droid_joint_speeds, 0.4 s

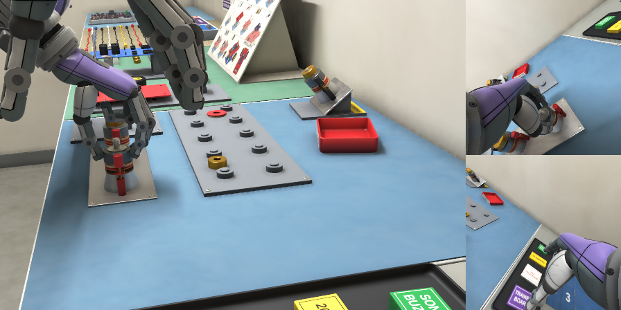R joints 44 118 17 118 107 -67 35, 450 -316 210, 0 0 -100, 100 0 0, 96, tips 15 -12 123, 21 106 124, 4 106 125, -13 107 122. L joints 146 33 -98 131 69 -86 99, 454 35 53, 0 0 -100, -100 1 0, 32, tips 15 -24 124, 23 -71 125, 6 -72 125, -10 -40 64. Torso joints 277. Base. Camera 457 -708 302, 20 92 -34, 97 -22 -4

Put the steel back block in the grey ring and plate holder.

[0.00, 0.00, 0.00, 0.00, 0.00, 0.00, 0.00, 0.00, 0.000, 0.000, 0.000, 0.000, 0.000, 0.000, 0.000, 0.000, 0.000, 0.000, 0.000, 0.000, 0.11, 0.01, 0.14, -0.07, 0.21, -0.06, -0.12, 0.83, 0.001, -0.009, -0.002, -0.001, 0.012, -0.001, 0.000, 0.010, -0.002, 0.000, 0.000, -0.007, 0.000, 0.000, 0.000, 0.000]
